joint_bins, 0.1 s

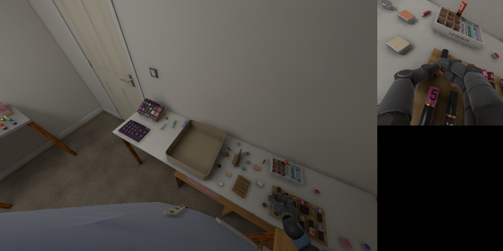R joints 27 70 -105 115 54 -45 136, 492 -481 31, 75 -15 -64, 4 -96 27, 3, tips 0 -13 175, 15 4 173, -15 19 179. Torso joints 936. Base. Camera 126 16 968, 61 22 -76, 33 -95 -1

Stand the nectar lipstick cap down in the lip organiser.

128 129 128 129 128 128 128 0 128 128 128 128 128 128 128 128 128 128 128 128 128
